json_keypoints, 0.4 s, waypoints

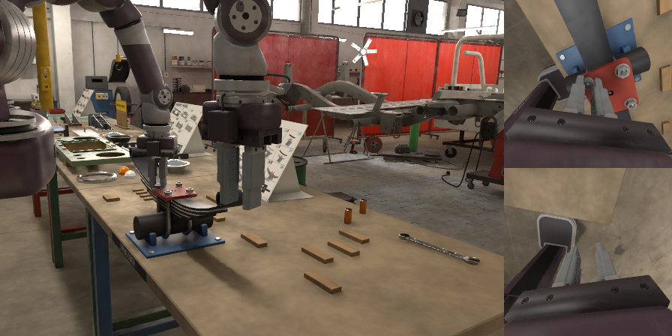R 343 -302 270, 1 1 -100, 35 -94 0, 28. L 438 289 149, -1 0 -100, 83 -56 0, 16. Base. Camera 60 -788 425, 51 83 -20, 85 -52 2
{"right": {"points": [341.7, -302.9, 389.9, 334.4, -279.6, 270.0, 351.3, -324.7, 269.9]}, "left": {"points": [438.7, 289.6, 269.4, 452.9, 279.2, 149.3, 422.9, 299.4, 149.4]}, "base": [0.0, 0.0, 0.000]}

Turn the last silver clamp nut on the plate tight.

{"right": {"points": [342.2, -303.0, 389.8, 334.8, -279.6, 269.9, 351.8, -324.7, 269.8]}, "left": {"points": [438.2, 288.4, 269.3, 445.3, 281.4, 149.3, 431.2, 295.6, 149.3]}, "base": [-0.9, -0.1, 0.000]}
